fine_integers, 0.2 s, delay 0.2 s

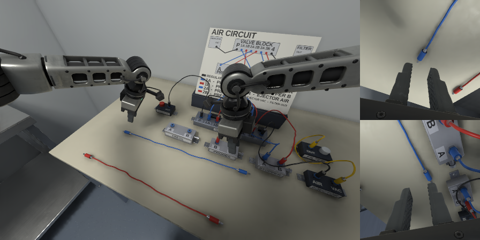R 353 -166 131, -16 -22 -96, 82 -58 -1, 24. L 509 193 107, 5 33 -94, -99 14 0, 24. Base. Head 0 45. Camera 121 0 476, 71 0 -71, 0 -100 0
35252,-16617,13071,26646,13802,-3700,2374,50945,19294,10666,-18838,21579,3234,2369,0,0,0,10,7861

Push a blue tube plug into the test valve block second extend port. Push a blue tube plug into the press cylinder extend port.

33849,-19113,7945,22994,15880,-5957,2374,49975,21111,7568,-15245,22162,4023,2369,-1,-1,1,18,7856
